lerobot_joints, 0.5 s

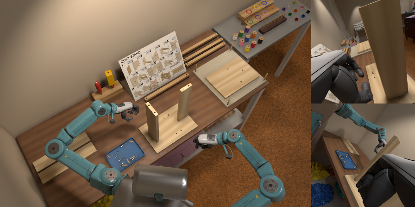R joints 127 36 -120 96 -11 51 104, 462 -49 1010, -14 31 -94, -15 93 33, 0, tips 21 44 81, 17 48 124, 6 44 74. L joints 80 92 -58 115 117 -49 3, 471 326 1030, 3 -45 -89, -92 33 -20, 6, tips 17 -31 107, 18 -62 108, 7 -43 74. Torso joints 226. Base. Camera -121 -116 2397, 45 24 -86, 43 -90 -2
{"right_j1.pos": 127.2, "right_j2.pos": 36.1, "right_j3.pos": -120.1, "right_j4.pos": 95.7, "right_j5.pos": -11.5, "right_j6.pos": 50.8, "right_j7.pos": 103.7, "right_grip.pos": 0, "right_thumb_x.pos": 21.3, "right_thumb_y.pos": 44.4, "right_thumb_z.pos": 80.7, "right_index_x.pos": 17.2, "right_index_y.pos": 47.8, "right_index_z.pos": 124.4, "right_middle_x.pos": 5.9, "right_middle_y.pos": 43.8, "right_middle_z.pos": 74.4, "left_j1.pos": 80.0, "left_j2.pos": 92.0, "left_j3.pos": -58.5, "left_j4.pos": 114.7, "left_j5.pos": 116.5, "left_j6.pos": -49.2, "left_j7.pos": 3.3, "left_grip.pos": 7, "left_thumb_x.pos": 17.2, "left_thumb_y.pos": -31.4, "left_thumb_z.pos": 106.8, "left_index_x.pos": 17.7, "left_index_y.pos": -62.4, "left_index_z.pos": 108.2, "left_middle_x.pos": 6.6, "left_middle_y.pos": -43.3, "left_middle_z.pos": 73.6, "t1.pos": 226.0, "forward.pos": 0.0, "left.pos": 0.0, "turn_left.pos": 0.0}

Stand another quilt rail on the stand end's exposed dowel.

{"right_j1.pos": 127.1, "right_j2.pos": 36.1, "right_j3.pos": -120.1, "right_j4.pos": 95.7, "right_j5.pos": -11.5, "right_j6.pos": 50.8, "right_j7.pos": 103.7, "right_grip.pos": 0, "right_thumb_x.pos": 21.8, "right_thumb_y.pos": 45.2, "right_thumb_z.pos": 80.8, "right_index_x.pos": 16.9, "right_index_y.pos": 47.0, "right_index_z.pos": 124.3, "right_middle_x.pos": 5.9, "right_middle_y.pos": 43.5, "right_middle_z.pos": 74.7, "left_j1.pos": 80.0, "left_j2.pos": 92.0, "left_j3.pos": -58.5, "left_j4.pos": 114.7, "left_j5.pos": 116.5, "left_j6.pos": -49.2, "left_j7.pos": 3.3, "left_grip.pos": 88, "left_thumb_x.pos": 15.9, "left_thumb_y.pos": 10.0, "left_thumb_z.pos": 124.3, "left_index_x.pos": 19.2, "left_index_y.pos": -101.9, "left_index_z.pos": 125.4, "left_middle_x.pos": 4.1, "left_middle_y.pos": -95.0, "left_middle_z.pos": 125.6, "t1.pos": 226.0, "forward.pos": -0.1, "left.pos": 0.1, "turn_left.pos": 0.0}
